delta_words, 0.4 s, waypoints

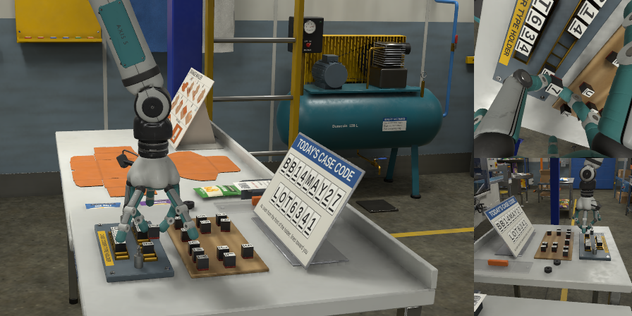R -157 493 1365, 0 100 0, 99 0 -13, 86, tips 0 -18 146, 111 -36 130, 9 15 147, -69 95 129, -111 -36 130. Base. Camera 563, 1 25 97, 100 -2 0

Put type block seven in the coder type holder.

R left 7 down 8 near 25 tipaway 0 close 14t500505498i501499499m497491496r501499501l499499499 B500500500
